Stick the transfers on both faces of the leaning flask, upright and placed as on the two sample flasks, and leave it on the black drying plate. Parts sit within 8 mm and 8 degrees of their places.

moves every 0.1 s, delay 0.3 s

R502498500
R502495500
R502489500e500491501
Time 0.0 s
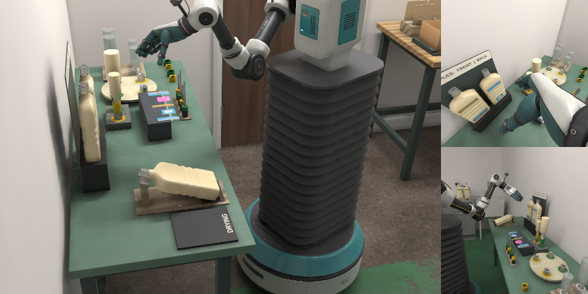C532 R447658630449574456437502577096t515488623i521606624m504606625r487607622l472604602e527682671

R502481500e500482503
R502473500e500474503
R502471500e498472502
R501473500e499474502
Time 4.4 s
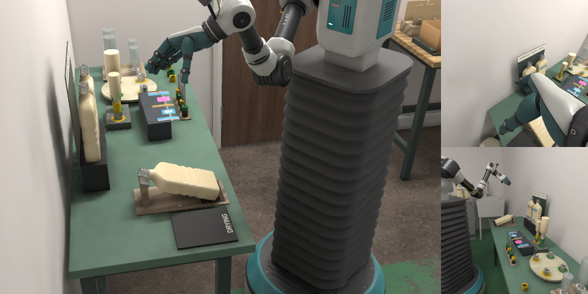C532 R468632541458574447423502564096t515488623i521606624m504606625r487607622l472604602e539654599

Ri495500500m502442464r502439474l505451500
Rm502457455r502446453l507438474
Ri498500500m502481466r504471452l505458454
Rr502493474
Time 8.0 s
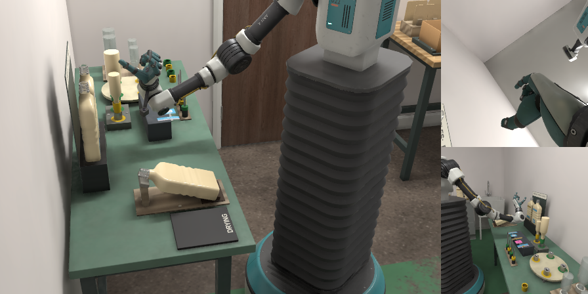C532 R437658622449435444585470457054t515500624i516593625m506544575r490540567l479539560e513671675

R508516523535490504500
R509519522536489503500
R511522521536490501500
R512524522536490500500
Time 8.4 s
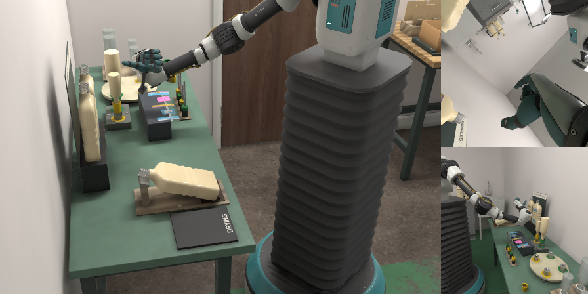C532 R439667632462470412592498461054t515500624i516593625m506544575r490540567l479539560e509661693

R513526524536490500500
R512527526536491500500
R512528528536492500500
R511528532537493500500
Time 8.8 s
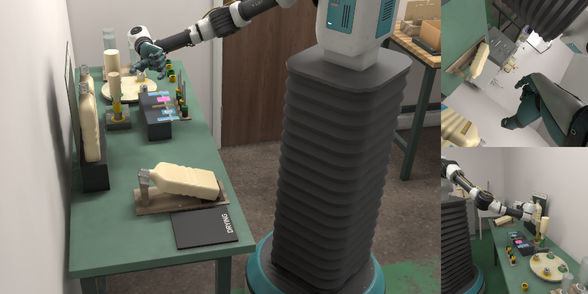C532 R444680642476519405597514479054t515500624i516593625m506544575r490540567l479539560e506650702

R510528535537494501500
R508527538537495502500
R505525540538495503500
R502523541538496505500
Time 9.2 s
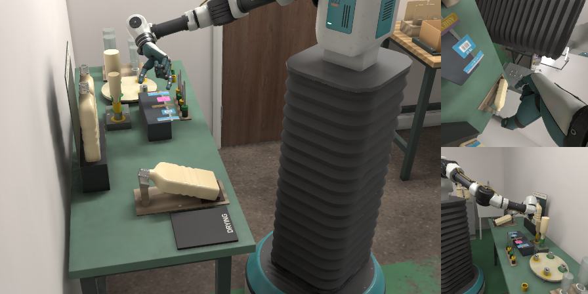C532 R448694656485565425598521498054t515500624i516593625m506544575r490540567l479539560e505643707

R499520540536496506500
R497519538532497507500
R496516530526498507500
R497514518517498505500
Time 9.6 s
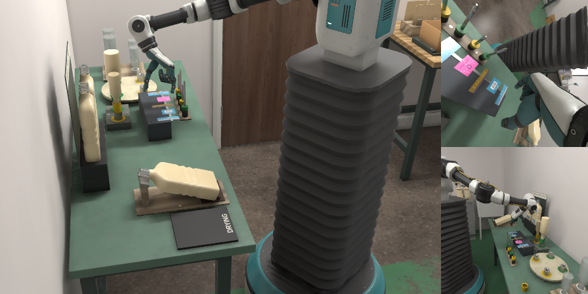C532 R448706675483593468596523516054t515500624i516593625m506544575r490540567l479539560e504640708

R499510508509499503500
R500505503
R501500500
hold
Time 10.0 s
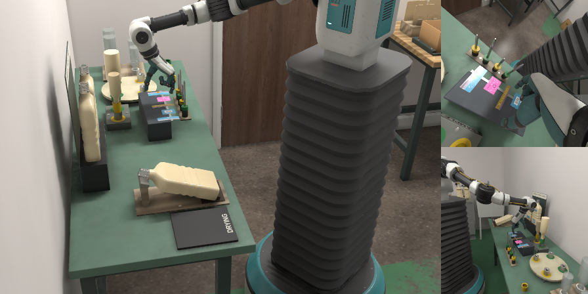C532 R446713685477597493594524525054t515500624i516593625m506544575r490540567l479539560e504642706

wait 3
R502497499
R503497499
hold
hold
